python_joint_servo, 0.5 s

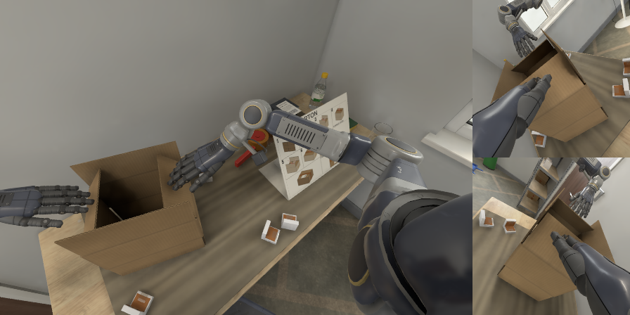R joints 47 68 -85 93 100 -67 -51, 445 -70 275, 0 10 -99, 0 99 10, 29, tips 56 104 74, 27 143 97, 4 153 102, -18 145 97, -40 123 85. L joints 68 74 -82 69 116 -91 -89, 457 333 276, 0 -10 -99, 0 99 -10, 30, tips 55 -104 74, 26 -143 97, 6 -154 102, -18 -145 97, -40 -123 86. Torso joints 723. Base. Head -20 50. Camera 106 -25 780, 60 -22 -77, -34 -94 0
right.servo_j([0.815, 1.190, -1.476, 1.627, 1.750, -1.161, -0.886])
right.gripper.move(0.029)
right.move_thumb(0.056, 0.104, 0.074)
right.move_index(0.027, 0.143, 0.097)
right.move_middle(0.004, 0.153, 0.102)
right.move_ring(-0.018, 0.145, 0.097)
right.move_little(-0.040, 0.123, 0.085)
left.servo_j([1.190, 1.296, -1.439, 1.209, 2.017, -1.585, -1.559])
left.gripper.move(0.030)
left.move_thumb(0.055, -0.104, 0.074)
left.move_index(0.026, -0.143, 0.097)
left.move_middle(0.006, -0.154, 0.102)
left.move_ring(-0.018, -0.145, 0.097)
left.move_little(-0.040, -0.123, 0.086)
torso.move(0.723)
base.move(0.000, 0.000, 0.000)
head.move(-0.350, 0.872)

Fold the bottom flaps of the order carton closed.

right.servo_j([0.862, 1.045, -1.614, 1.626, 1.663, -1.044, -0.969])
right.gripper.move(0.030)
right.move_index(0.027, 0.143, 0.098)
right.move_middle(0.006, 0.156, 0.099)
right.move_ring(-0.018, 0.145, 0.098)
left.servo_j([1.099, 1.153, -1.472, 1.077, 1.990, -1.510, -1.673])
left.move_middle(0.002, -0.154, 0.101)
left.move_ring(-0.018, -0.144, 0.097)
head.move(-0.352, 0.872)
